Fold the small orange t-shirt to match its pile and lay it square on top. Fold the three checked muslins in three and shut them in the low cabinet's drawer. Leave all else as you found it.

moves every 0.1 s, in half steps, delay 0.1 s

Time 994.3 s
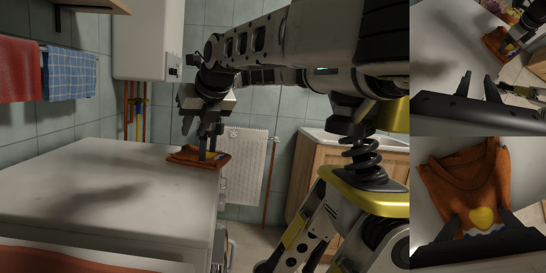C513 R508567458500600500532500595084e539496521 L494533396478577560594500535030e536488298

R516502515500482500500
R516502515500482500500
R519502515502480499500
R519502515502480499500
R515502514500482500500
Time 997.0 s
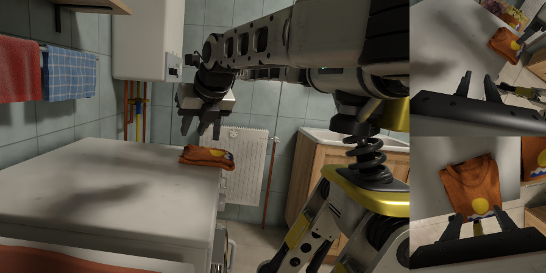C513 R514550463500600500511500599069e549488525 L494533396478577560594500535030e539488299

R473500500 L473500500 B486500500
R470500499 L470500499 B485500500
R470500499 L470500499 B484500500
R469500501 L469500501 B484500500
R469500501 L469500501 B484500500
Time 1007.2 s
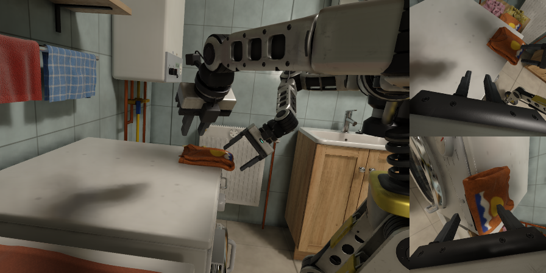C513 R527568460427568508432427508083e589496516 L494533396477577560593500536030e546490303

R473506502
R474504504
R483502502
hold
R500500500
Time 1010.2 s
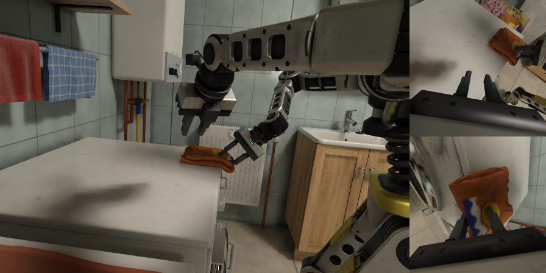C513 R521569461427568508432427508035e588496514 L494533396477577560593500536030e546490303

R493494501500500500491
R493492501
R493492501500500500492
R493494501
R493494501500500500491
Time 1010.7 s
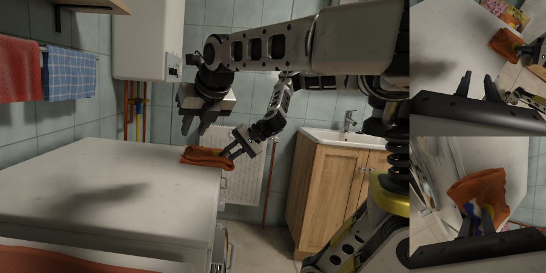C513 R520568461427568508432427508019e587495513 L494533396477577560593500536030e546490303

R491492502
R487490503501500502500
hold
hold
R502500499500500500494
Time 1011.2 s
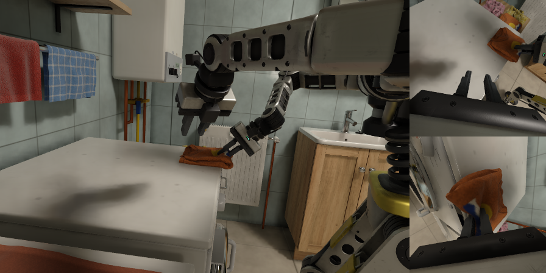C513 R518566461427568508432427507012e587494513 L494533396477577560593500536030e546490303

R500500500500500500494
R500500500500500500495
R500502500500500500495
hold
R500500500
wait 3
R496480501
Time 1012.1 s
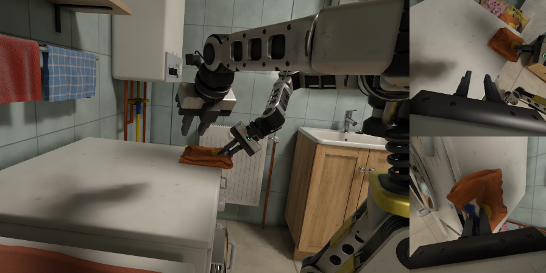C513 R518566461427568508432427508009e587494513 L494533396477577560593500536030e546490303

R490460504
R488450505e503458503 Le498500501
R487450503e503456503
R489450502e503462500
R489450502e507464505
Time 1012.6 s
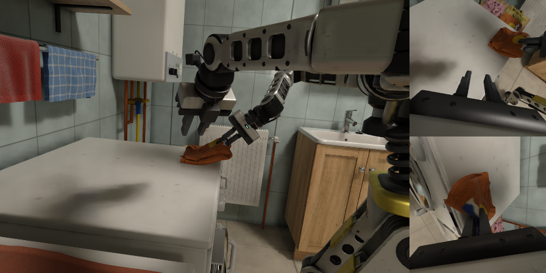C513 R515554462427568508432427508009e588485514 L494533396477577560593500536030e546490303

R487450503e506466500
R485450505e507464502
R482452513e510466502
R477452522
R475454527
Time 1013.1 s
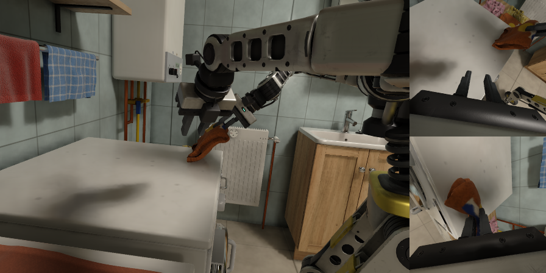C513 R511541465427568508432427507009e590476514 L494533396477577560593500536030e546490303

R474454525
R474454525
R474454525
R474454528
R475458529e511474501 L500500503500500500509
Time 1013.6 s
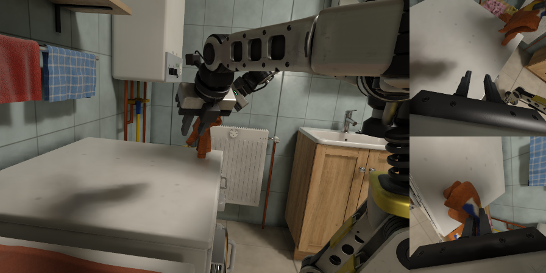C513 R503527473427568508432427508009e593469515 L494533396477577560593500536030e546490303

R480476538 L497500518503506500500
R484494548 L495500536506512500509
R488504556 L491500545507514502500
R488504556 L492498546507512502508
R489504555 L493498543507512502500
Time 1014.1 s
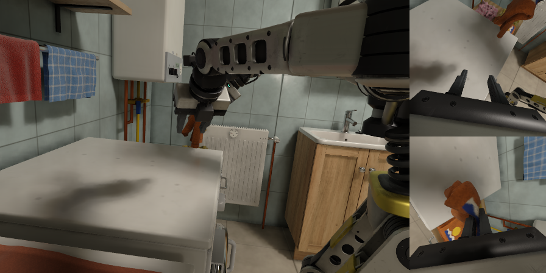C513 R499525485427568508432427508009e597469519 L492533405483574565596499527055e540490308

R488504556 L493498543507514502509
R486504557 L493498543507514502500
R486504554 L494498545507512502508
R488504553 L493500543507512502500
R488504556 L493500543507514502508
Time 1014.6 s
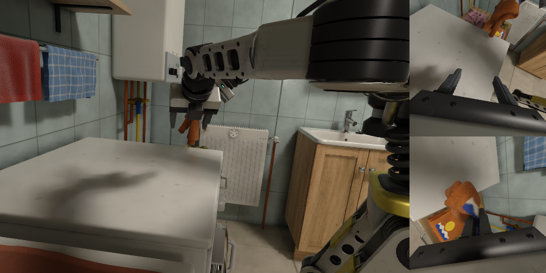C513 R496527500427568508432427508009e600471522 L490532417490569572599499515072e532492316

R488504556e505506506 L493498543507514502500
R488504553e504504505 L494500545507512502506
R494512548e505510506 L495508549506510500500
R497524542 L496514554506510500506
R499528538 L496516556506510500500
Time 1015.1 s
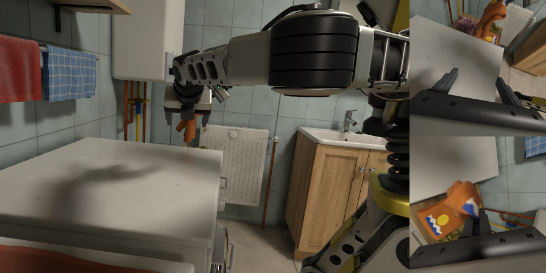C513 R493530514427568509432427507009e602474524 L489534430498565576600500503092e525495325

R500526537 L498518555506508500506
R502526538 L498518555506508500500
R500526540 L498518555506508500506
R499528538 L498520555506508500500e479510550
R499526538 L496518554506510500506e482512550
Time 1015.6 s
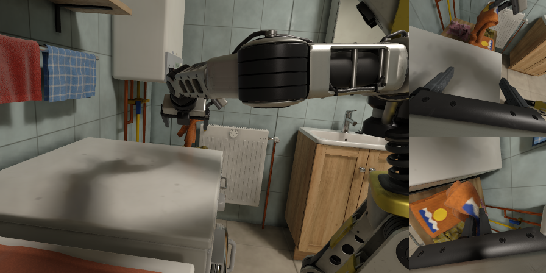C513 R493537524427568509432427507009e602480525 L488539446504561579600500495104e518499338

R500526537 L496516554506510500500
R502526536500498500500 L496518551504508499500
R500516521 L499512533503504500500
R499504508
hold
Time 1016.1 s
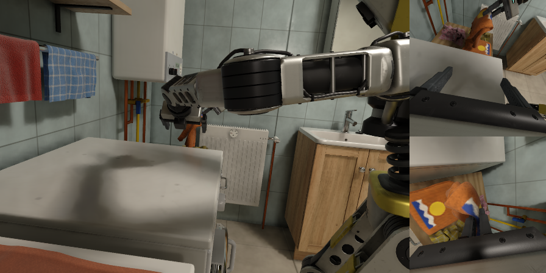C513 R493542531427568508432427507009e602485526 L487542456509558581599500489110e516503348

hold
hold
hold
hold
hold
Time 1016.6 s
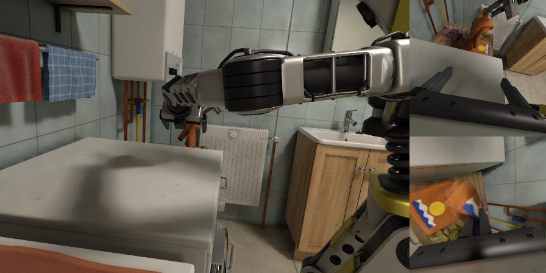C513 R493542531427568508432427507009e602484526 L487542456509558581599500489110e516503348

hold
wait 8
R484502500
R469502503
R461504504
R461502504
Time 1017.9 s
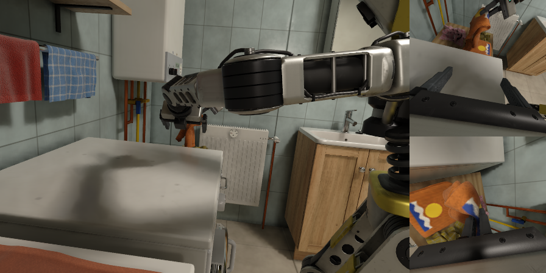C513 R488543532427568508432427507009e597487523 L487542456509558581599500489110e516503348

R461502504500502500500
R461502504
R463502503
R467504505
R477510504
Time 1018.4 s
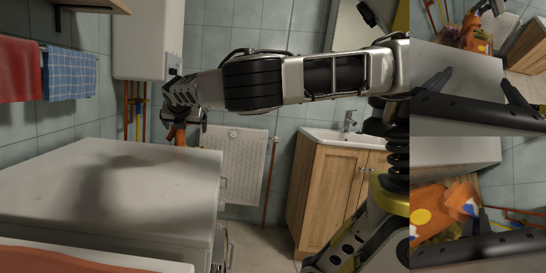C513 R478544533428568508432427508009e587493513 L487542456509558581599500489110e516503348

R490520501
R496522501
R498522501
R497520500
R499522498
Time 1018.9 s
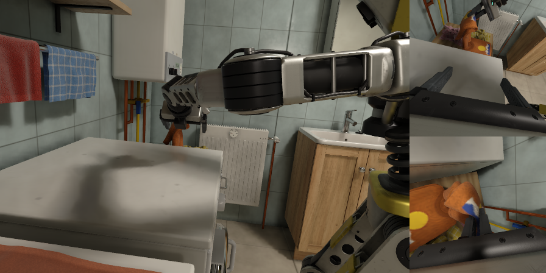C513 R476549533427568508432427508009e584498510 L487542456509558581599500489110e516503348

R506520500
R514518501
R520518499
R520520496
R519518497
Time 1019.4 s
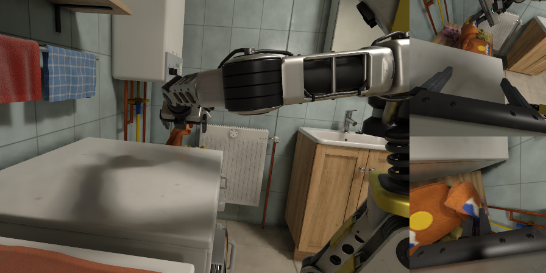C513 R479555533427568508432427508009e588499513 L487542456509558581599500489110e516503348

R520518499
R520518499
R519518497
R511510498
hold
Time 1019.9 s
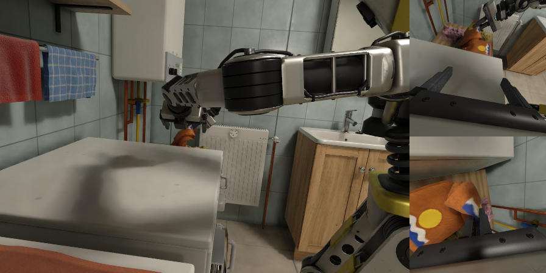C513 R484559532427568508432427508009e592499517 L487542456509558581599500489110e516503348

R500500500
hold
hold
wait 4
R510508499
R520516499
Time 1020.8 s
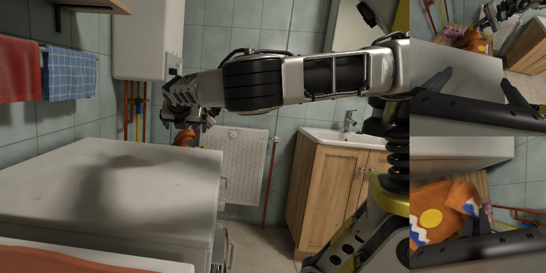C513 R485560532427568508432427508009e592499518 L487542456509558581599500489110e516503348

R524518500
R523518499
R523518499e513494512
R521518497e511490509
R523518499
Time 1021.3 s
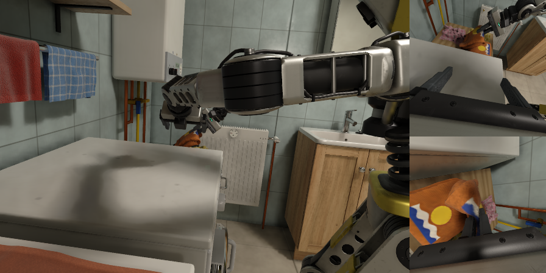C513 R491565532427568508432427508009e596497522 L487542456509558581599500489110e516503348

R523520499
R521522497
R519520497500498503500
R519520497501498504500
R520522499501500504500
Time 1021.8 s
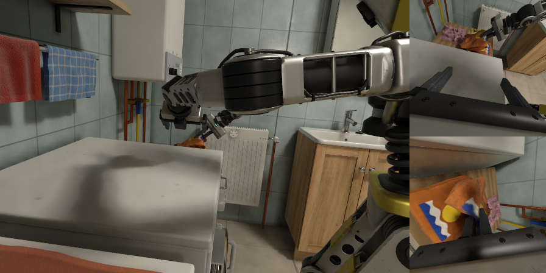C513 R497570531426567508433426507009e600498524 L487542456509558581599500489110e516503348

R520522499501500504500
R519522497500500506500
R519520497
R517520498501500504500
R516518500
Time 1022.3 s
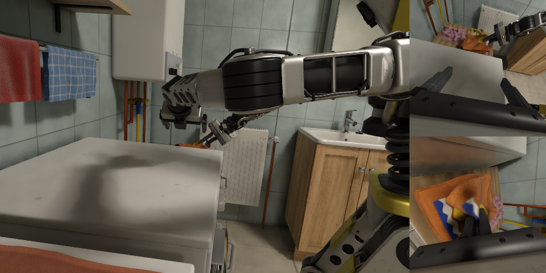C513 R502576530424564508436423507009e607505527 L487542456509558581599500489110e516502348

R513518499
R510516499
R511516498
R513516499
R513516499
